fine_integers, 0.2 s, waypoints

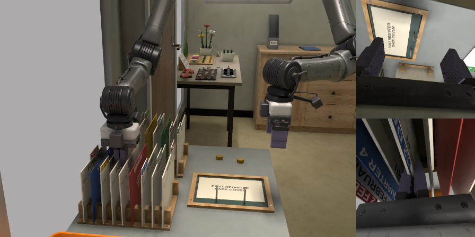R 515 -348 145, 0 0 -100, 3 100 0, 2. L 472 69 216, 0 0 -100, 100 -3 0, 94. Camera 1449 -102 593, -94 -9 -32, -10 100 0
51472,-34821,14469,502,31410,9,231,47160,6870,21618,-22490,-21907,54,9400

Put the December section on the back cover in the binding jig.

51531,-34805,16668,496,31054,-64,29,47173,6873,21618,-22491,-21908,53,9400
